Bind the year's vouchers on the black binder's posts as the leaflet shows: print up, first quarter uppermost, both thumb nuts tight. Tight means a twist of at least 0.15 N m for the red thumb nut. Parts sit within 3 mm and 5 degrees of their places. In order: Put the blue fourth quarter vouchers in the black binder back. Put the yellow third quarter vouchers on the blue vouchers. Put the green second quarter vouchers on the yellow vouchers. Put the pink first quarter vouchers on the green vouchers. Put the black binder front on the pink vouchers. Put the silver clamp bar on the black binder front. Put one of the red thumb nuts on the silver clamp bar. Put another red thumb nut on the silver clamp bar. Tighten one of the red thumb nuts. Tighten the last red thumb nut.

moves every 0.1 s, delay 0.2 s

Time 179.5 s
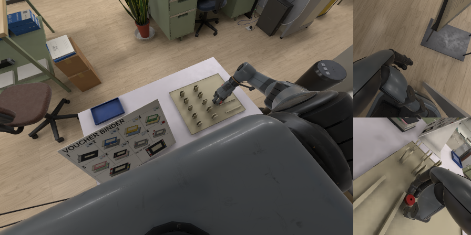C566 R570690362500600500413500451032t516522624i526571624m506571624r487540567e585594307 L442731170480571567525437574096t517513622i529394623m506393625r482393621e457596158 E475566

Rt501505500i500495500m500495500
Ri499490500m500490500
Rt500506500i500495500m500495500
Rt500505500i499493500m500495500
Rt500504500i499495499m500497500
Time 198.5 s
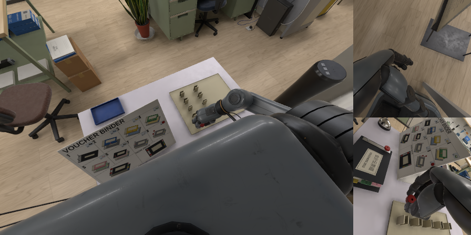C566 R532661308501600501401501485015t517531623i525564625m506563623r486543556e614582260 L442731170480571567525437574096t517513622i529394623m506393625r482393621e457596158 E475566

R470506449500479500500
R470508449500479501500
R470511449499479501500
R470514450499480500500
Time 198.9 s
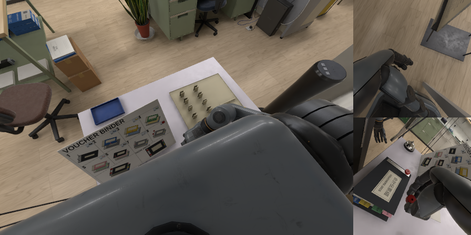C566 R519663285501600501411501454015t517531623i525564625m506563623r486543556e612586263 L442731170480571567525437574096t517513622i529394623m506393625r482393621e457596158 E475566

R471517451500480500500
R471520452500481501500
R472523452499481501500t501520493i499487495
R478519463499485500500
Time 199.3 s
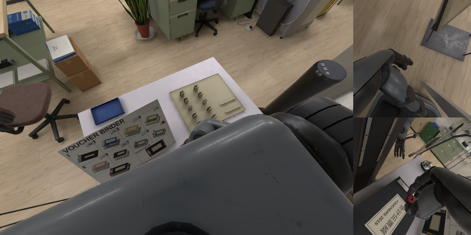C566 R506669262501600501430501429015t517531623i525564625m506563623r486543556e602599265 L442731170480571567525437574096t517513622i529394623m506393625r482393621e457596158 E475566

R490509483500493500500
R498502497
Rt503522492m500491496
hold
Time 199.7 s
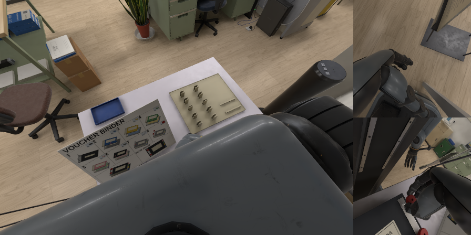C566 R498677247500600500446501416015t516532623i525563624m506563623r486543556e592608265 L442731170480571567525437574096t517513622i529394623m506393625r482393621e457596158 E475566

Ri499486495m500490496
R500501500
R502503501
R504506502
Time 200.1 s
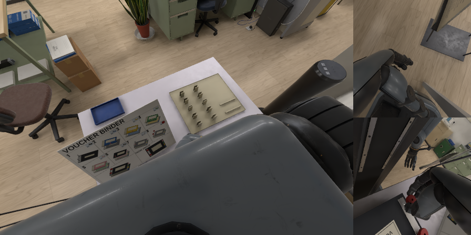C566 R498677247500600500446500416015t517532623i525563624m506563623r486543556e591608265 L442731170480571567525437574096t517513622i529394623m506393625r482393621e457596158 E475566

R503507502
R501505501
R499502500
hold
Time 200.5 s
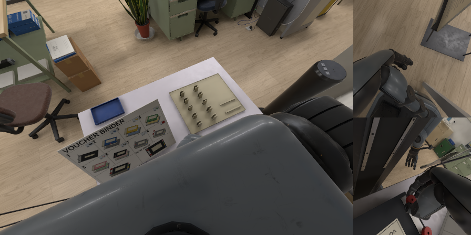C566 R499679248500600500446500416015t517532623i525563624m506563623r486543556e592608265 L441731170480571567525437574096t517513622i529394623m506393625r482393621e457596158 E475566

hold
hold
R500501500
hold
R500501500
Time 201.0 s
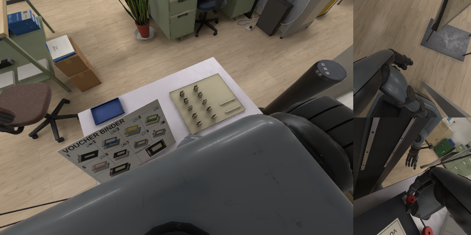C566 R499680248500600500446500416015t517532623i525563624m506563623r486543556e591608265 L442731170480571567525437574096t517513622i529394623m506393625r482393621e457596158 E475566

R499502500
R499502499
R499501499
R500501500500501500500
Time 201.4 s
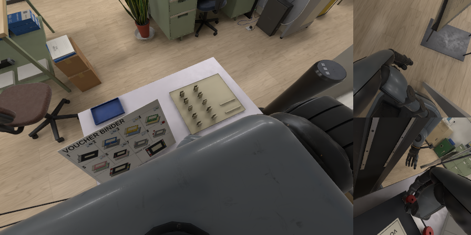C566 R498680248500600500446500416015t517532623i525563624m506563623r486543556e591608265 L442731170480571567525437574096t517513622i529394623m506393625r482393621e457596158 E475566

R500501500500502500500
R500501500500503500500
R500501500500504500500
hold
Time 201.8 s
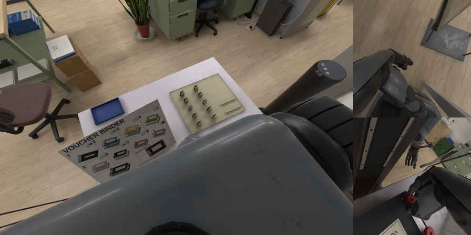C566 R498681248500600500444500417015t517532623i525563624m506563623r486543556e591608264 L442731170480571567525437574096t517513622i529394623m506393625r482393621e457596158 E475566

hold
hold
R500501500500508500500
R500502500500515500500
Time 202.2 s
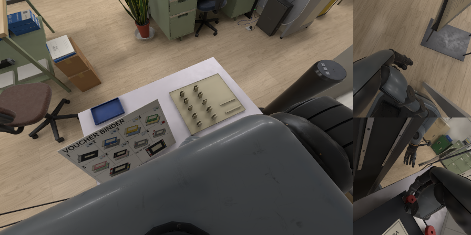C566 R498681248500600500442500419015t517532623i525563624m506563623r486543556e592608263 L442731170480571567525437574096t517513622i529394623m506393625r482393621e457596158 E475566

R500502500500517500500
R500501501500518501500
R499501501500518501500
R499501501500518500500
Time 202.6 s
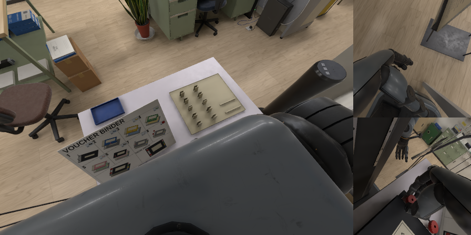C566 R498682248500600500426500433015t517531623i525563624m506563623r486543556e594606258 L441731170480571567525437574096t517513622i529394623m506393625r482393621e457596158 E475566

R499500502500518500500t503522492m500491497
R499500502500516500500
R500501501500510500500
hold
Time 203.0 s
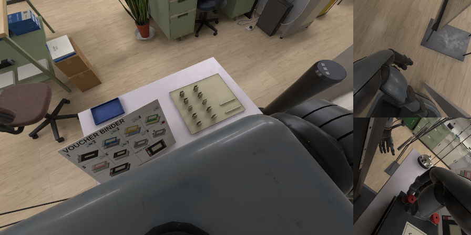C566 R498682248500600500410500455015t517532623i525563624m506563624r486543556e597602247 L442731170480571567525437574096t517513622i529394623m506393625r482393621e457596159 E475566

hold
Rt502516495i499490497m500493498
R500500501t501505498i500497499m500498499
Rt500499500i500501500m500501500
Rt500499500i500501500m500501500
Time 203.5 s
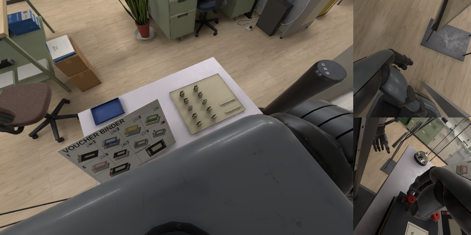C566 R498682247500600500408500461015t517531623i525564624m506563624r486543556e598600243 L442731170480571567525437574096t517513622i529394623m506393625r482393621e457596158 E475566

Rt500498500i500501500m500502500
R500500500t500498500i500502500m500502500
Rt500494500i500505500m500506500r500499502
Rt500491500i501509500m500509500r500499505
Ri501507500m500507500r500497506
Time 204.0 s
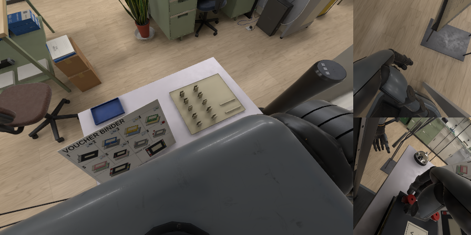C566 R498682248500600500408500461022t517528623i525567625m506566624r486543556e598600244 L442731170480571567525437574096t517513622i529394623m506393625r482393621e457596158 E475566

Ri500504500r500498506
Rr500499505
Rt500499501r500500504
hold
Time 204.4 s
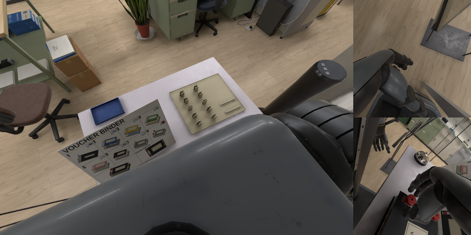C566 R498682247500600500408500461037t517520623i526574625m506574624r487540563e598600244 L442731170480571567525437574096t517513622i529394623m506393625r482393621e457596158 E475566

hold
hold
R500498500
R500496500
R500491500
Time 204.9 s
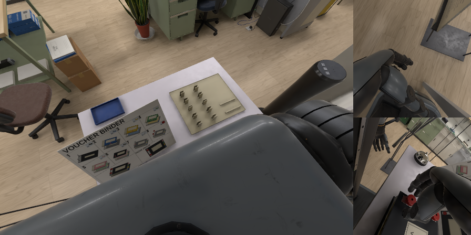C566 R498682247500600500408500461038t517519624i526574625m506574624r487540566e598600243 L442731170480571567525437574096t517513622i529394623m506393625r482393621e457596158 E475566

R500484500
R500479500
R501476500
R501475500
